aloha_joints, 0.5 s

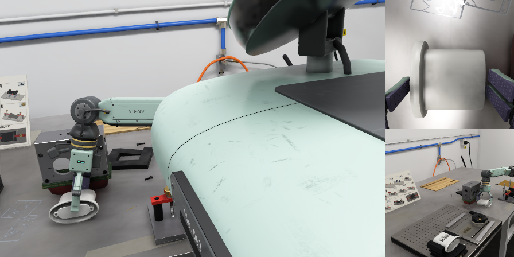R joints 15 107 -88 86 -62 81 -14, 682 343 34, -11 26 -96, 99 -6 -13, 114. Torso joints 614. Base. Camera -179 238 516, 91 -24 -35, -27 -96 -6
[0.256, 1.870, -1.537, 1.500, -1.081, 1.407, -0.246, 0.95, 0.614, 0.000, 0.000, 0.000]

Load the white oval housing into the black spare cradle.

[0.257, 1.866, -1.541, 1.506, -1.087, 1.400, -0.244, 0.76, 0.614, 0.000, 0.000, 0.000]
